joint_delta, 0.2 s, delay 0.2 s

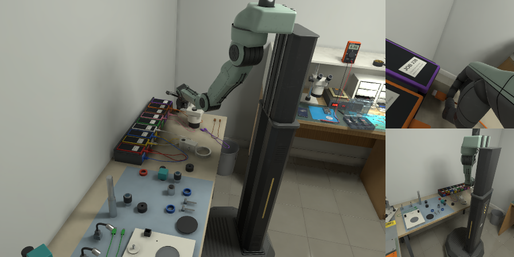R joints 67 29 54 -23 -52 55, 315 -658 776, 16 -6 -99, -34 -94 1, 0, tips 22 45 129, 25 63 131, 8 54 78, -13 51 69. Torso joints 693. Base. Camera 406 1177 1745, -9 -85 -52, -100 7 6

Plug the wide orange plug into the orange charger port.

R506499507536512441501t501503498i501496498m500500502r500500502 B500500500
